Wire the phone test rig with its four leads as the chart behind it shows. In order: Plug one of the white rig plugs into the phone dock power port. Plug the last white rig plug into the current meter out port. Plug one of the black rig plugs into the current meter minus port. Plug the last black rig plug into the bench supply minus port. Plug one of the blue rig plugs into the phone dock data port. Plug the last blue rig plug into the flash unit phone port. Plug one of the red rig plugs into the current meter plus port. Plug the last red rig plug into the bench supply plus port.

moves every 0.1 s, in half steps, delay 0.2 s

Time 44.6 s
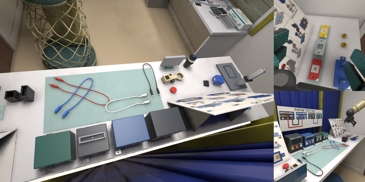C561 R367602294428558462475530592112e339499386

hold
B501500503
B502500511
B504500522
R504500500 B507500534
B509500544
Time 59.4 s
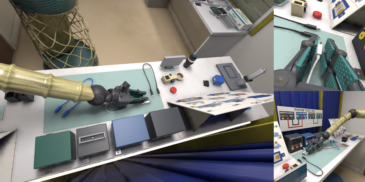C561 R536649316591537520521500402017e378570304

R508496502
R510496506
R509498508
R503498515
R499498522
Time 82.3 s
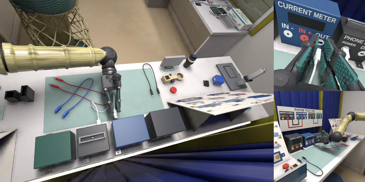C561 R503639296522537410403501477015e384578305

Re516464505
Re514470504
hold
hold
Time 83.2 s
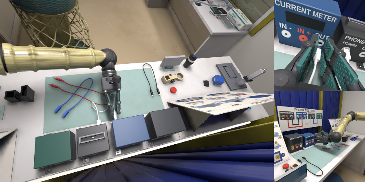C561 R503639294522537410403501477015e385577305

R503498490
R503498490
R502498489
R503500490
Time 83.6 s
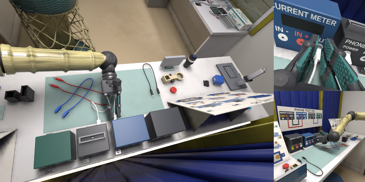C561 R503640291522538410403501477015e384576305

hold
hold
R503500490
R504500486
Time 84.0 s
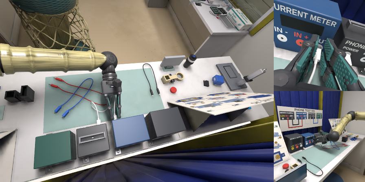C561 R504639290521538410403500477015e384576305

R506500482
R505500480
Re515466506
Re516462505
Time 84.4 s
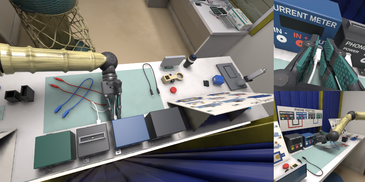C561 R504639289521539410403500477015e384576305

R502500497
R501500503e516480505
R500500504
hold
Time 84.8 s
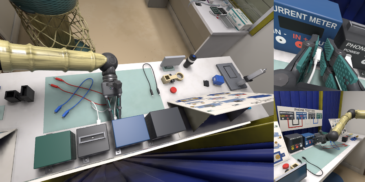C561 R504640288522538410403501477015e386571306

hold
R498500503502502501516
hold
R500500504499500502500
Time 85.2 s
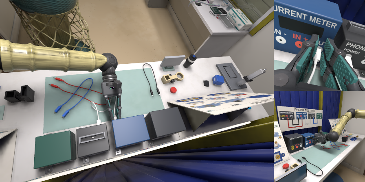C561 R504640288522537410403501477015e387569306

hold
R501494503500500500500
R497474512e509462505
R497454526503500499500e516422512
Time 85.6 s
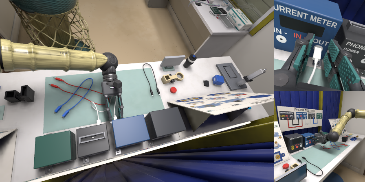C561 R504640289521537410403500477031e387569306

R509446536514500504500e513410514
R523454539527498509500
R538468538534498509500
R549484538534500509500e527488509
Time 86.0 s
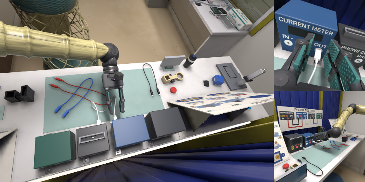C561 R505630295521544413403500477031e390556308

R562492545534500509500e540496512
R568498549533498510500e551500516
R574500555530498508500e562504520
R579500560525498505500e571506525
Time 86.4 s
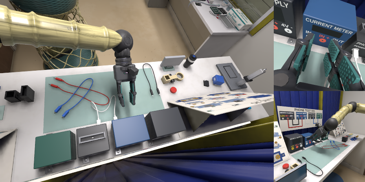C561 R517627304518566427403500476031e396552311

R581500564514496504500e577506531
R578500564e579508535
R576500568497498498500e581504540
R575506567490498497500e582502546
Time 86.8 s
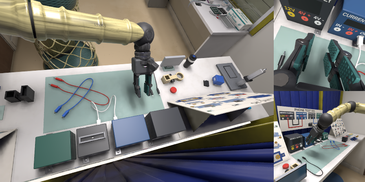C561 R534628317516577438403500474031e411553316

R566528557482498494500e578514545
R555550544478498494500e571530541
R532560521482498494500e548532528
R511556502487498495500e523530511
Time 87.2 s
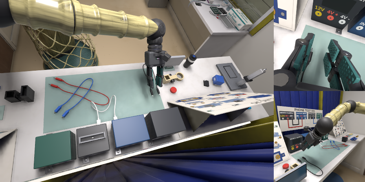C561 R549632330518570432404500474031e429555326

R500532496
hold
hold
hold
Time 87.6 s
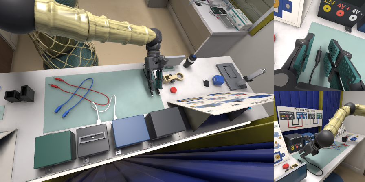C561 R552641331521564426404500473031e437561330

R497506498489500496500
R492514498478500494500
R493518500474502494500
R494518499473502491500e520516514
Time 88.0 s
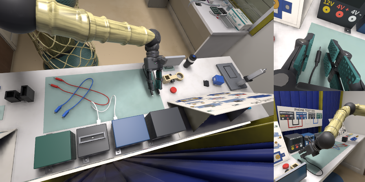C561 R552642331522560423404500472031e437561330

R495522501473502491500e526516520
R495522504475502495500e532500528
R498516503485500498500e529490526
R499514502494500499500e519490518
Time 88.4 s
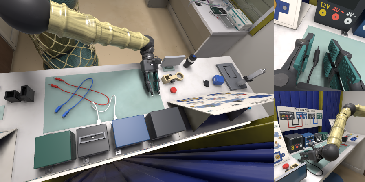C561 R550647331524542412404500474031e442563334

R498510499e508498507
Re502502501
hold
hold
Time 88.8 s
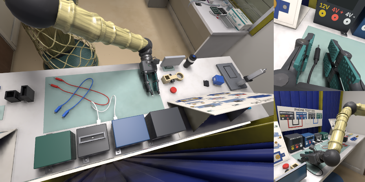C561 R550648331524537410404500474031e446561338

R500508500503500499469
hold
hold
hold
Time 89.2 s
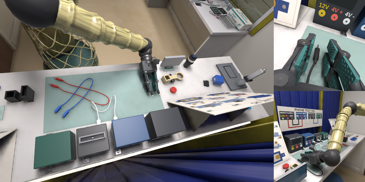C561 R550648331524537410403500474017e446561338

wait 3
R500506500502500501500
hold
hold
R499480497504500500500
R495454493510500503500
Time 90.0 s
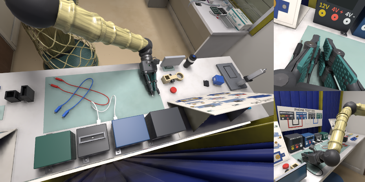C561 R550648331524537410403500474010e446561338

R492430486520500505500e458452473
R487424479528500507500e440456460
R472430461532500509500e427454455
R455442446528502507500e415460451
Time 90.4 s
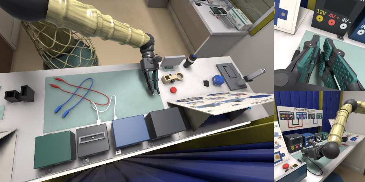C561 R549640329523544413403500474010e441554335

R440462437516502505500e414476450
R428484433e420486455
R425502433489500498500e429492463
R430512438476502493500e448498474
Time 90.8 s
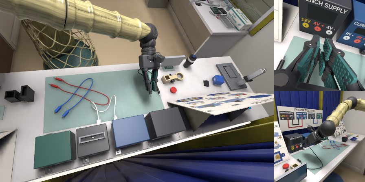C561 R540627319520561423403500475010e424546325

R445528452468502491500e480514486
R465544465467502492500e503526495
R484554479475502495500e518532501
R497550489486500496500e521532503
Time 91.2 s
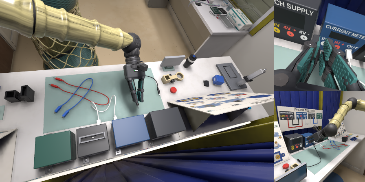C561 R525630305522548415403500475010e412546318

R502528497494500499500e517522503
hold
hold
hold
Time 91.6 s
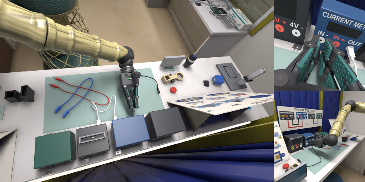C561 R523640302523536410403500476010e416552319

R501496491
R499494481
R500496479
R503498483
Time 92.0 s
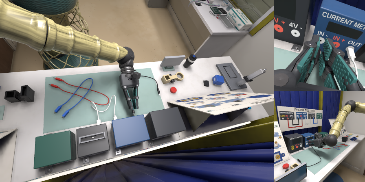C561 R523639301522536410403500476010e416552318

R505498487
R504498489
R503500490
R502500489
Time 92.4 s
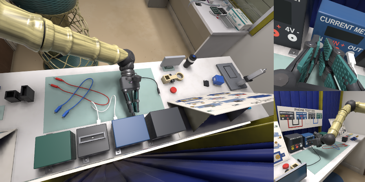C561 R524639297523537410403500476010e415552318

R503500488
hold
hold
R505500484
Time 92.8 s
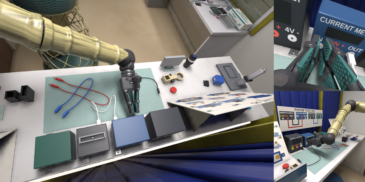C561 R524639297522538410403500476010e415551318

R506500478e498510496
R507500472
R508500467
R508500467
hold
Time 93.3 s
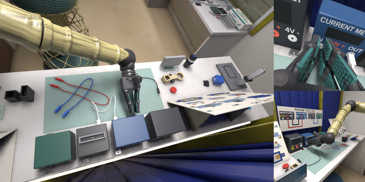C561 R524639297522539411403499476010e414552318

R504502481
R502504489
hold
R502502489
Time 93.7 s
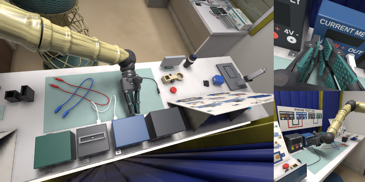C561 R524638296522539411403499476010e414552318

hold
hold
R499500502
R497500512
R498500515
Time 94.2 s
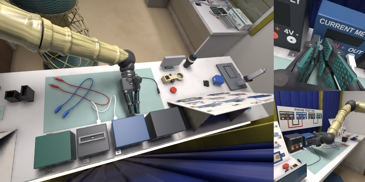C561 R524638296523538410403500475010e414552318

hold
hold
hold
hold
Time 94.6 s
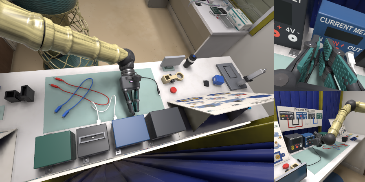C561 R524638298523536410403500476010e415551318

hold
R500504500492500498500
R500508496486500496500e517498510
Re516498509
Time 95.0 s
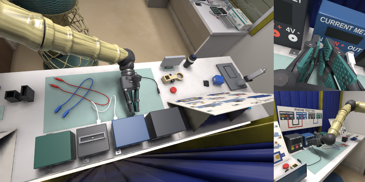C561 R524638297523536409403500476010e415551318

hold
hold
hold
hold
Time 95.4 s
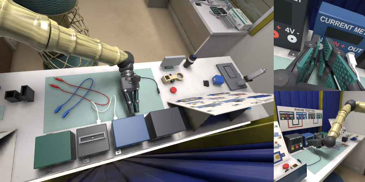C561 R524639297523530408403500476010e418551320

hold
R498500503
R496500502
R499500497
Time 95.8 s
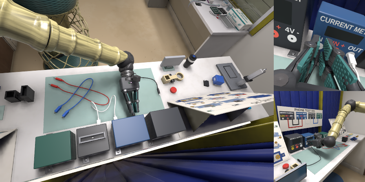C561 R524639297523531408403500476010e418551320

R502500492
R502500489
R502500489
R501498494
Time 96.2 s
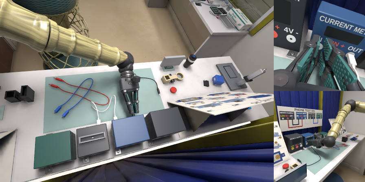C561 R524640296523531408403500476010e417551320

hold
hold
R502498489
R504498481
R505500480
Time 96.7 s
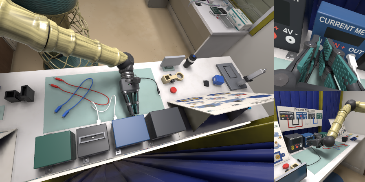C561 R524640295523531408403500475010e417551320

R504500481
hold
hold
R499500497
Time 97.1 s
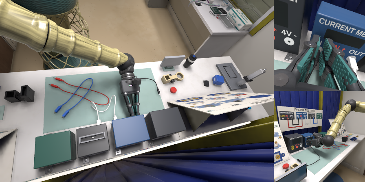C561 R524640293523532408403500475010e417551320

R497500505
hold
R499498506
hold
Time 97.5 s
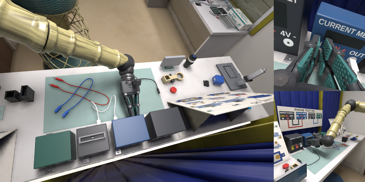C561 R524640293524530408403500475010e417551320

hold
R499498502500500500500
hold
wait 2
R500500500
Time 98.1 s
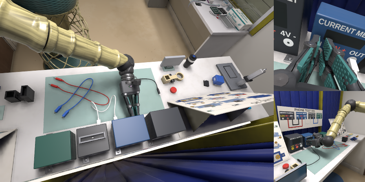C561 R524640293524530408403500475010e417551320

hold
hold
hold
R500500500500500500521
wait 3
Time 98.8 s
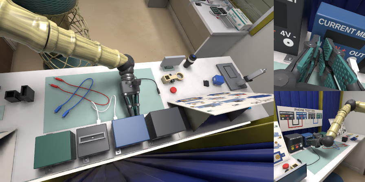C561 R524640293524530408403500475015e417551320

R499492506
R496468519
R497446533504500500500e487466502
R507444539519498504500e479464500
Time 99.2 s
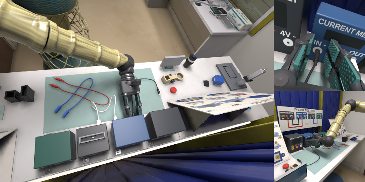C561 R524639293523530408403500475031e417550320

R519458539530496508500e479466500
R532472540533496510500e494478503
R544484544535496511500e506490506
R554492550536494510500e519496511
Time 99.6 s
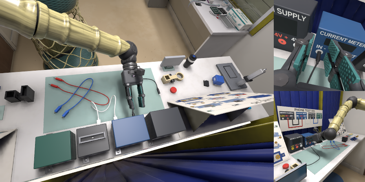C561 R526629301524542412403500474031e414543320

R563496555533492510500e530502515
R570498566529492510500e547510523
R575500574522492506500e557512529
R576502579511492502500e564508537
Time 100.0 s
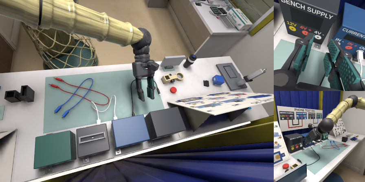C561 R537627311523565427405500470031e418542323

R573506577500492500500e570512543
R565526568490492497500e568524542
R553550552485492494500
R532562525486494492500
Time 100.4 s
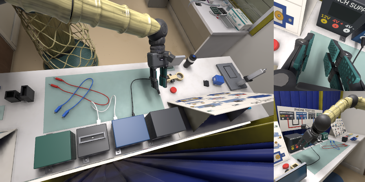C561 R554627328524572435406500465031e432544331

R511556504490496494500e521534508
R500534496e505522499
hold
hold
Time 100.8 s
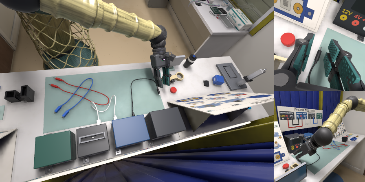C561 R561639335530565430408500461031e442551336

hold
hold
hold
R498500499
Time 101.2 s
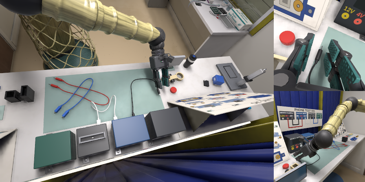C561 R561640335530564430408500461031e442551336

R498502499
hold
R500500500
hold
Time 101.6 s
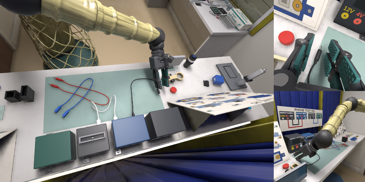C561 R561641334530564430408500461031e442552336

hold
R498504499493500496500
R498510496482502492500
R498516496476502490500
R498518496474502489500e521520515
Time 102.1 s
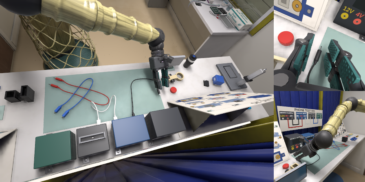C561 R561641334531563428408501461031e442551336

R496520500474502489500
R496522502476502490500
R498518503482502492500
R501516503
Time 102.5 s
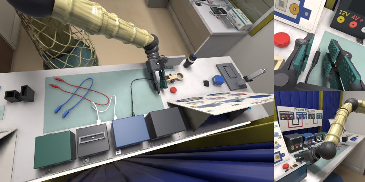C561 R560645333534545418408500462031e447555340

R498510499
hold
R499504502
hold
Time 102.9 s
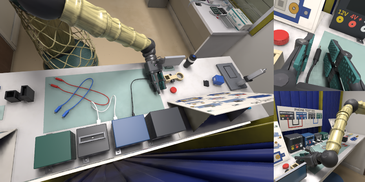C561 R560648333535537414407501463031e450557343

R499504502500500500469
hold
hold
hold
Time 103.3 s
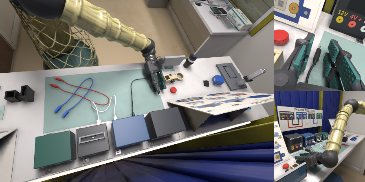C561 R560648333535536414407500463026e450557343

R502504501502500501500
hold
hold
R499478497504500500500e489488491
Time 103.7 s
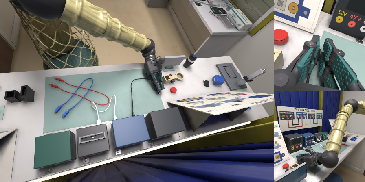C561 R560648333535537414407500463010e450557343

R497454494508500502500e477470484
R495436488517502507500e466456478
R492432482526504511500e458454473
R482432467531506511500e445456463
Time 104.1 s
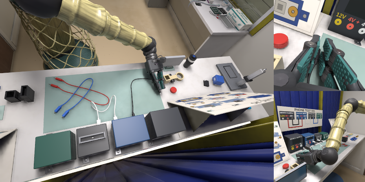C561 R560644333534539415407501463010e448554341

R468438451529506510500e435462457
R451458437519506507500e433472456
R441482431505506503500e438486459
R437500433488508497500e451492469
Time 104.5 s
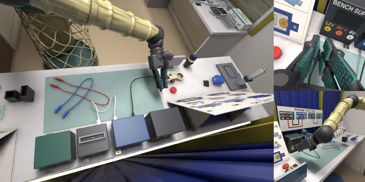C561 R556629326527558423406501467010e437545334

R441512438476508493500e470500480
R457530454470506492500e495514493
R474544469468506491500e517528503
R491552481476504493500e526536506
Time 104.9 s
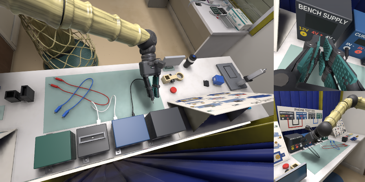C561 R542628311524554419404501471010e426543327

R499546490486502496500e524532507
R499528497
hold
hold
